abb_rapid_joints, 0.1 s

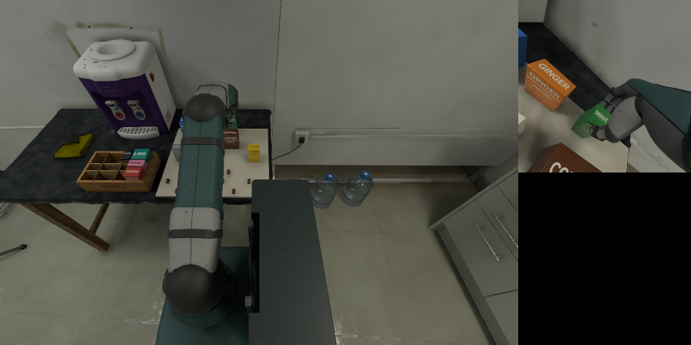R joints 90 58 63 21 -1, 71 -745 858, -1 0 -100, 1 -100 0, 37, tips 15 20 124, 24 72 125, 6 72 124. Torso joints 588. Base. Head -90 52. Camera -60 97 1533, 0 -61 -79, -100 0 0
MoveAbsJ [90.3,58.1,63.3,21.3,-0.7], vmax, fine, tool0;
g_MoveTo 36.7;
Set_thumb [15.3,20.1,123.9];
Set_index [23.9,71.8,124.9];
Set_middle [6.2,71.8,124.3];
Set_torso [587.9];
Set_base [0.0,0.0,0.0];
Set_head [-89.9,52.1];

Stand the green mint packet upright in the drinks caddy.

MoveAbsJ [90.3,55.3,63.1,24.3,-0.7], vmax, fine, tool0;
g_MoveTo 21.7;
Set_thumb [17.3,45.1,116.9];
Set_index [22.0,56.9,121.9];
Set_middle [5.6,59.0,120.5];
Set_base [-0.1,0.0,0.0];
Set_head [-89.8,52.1];
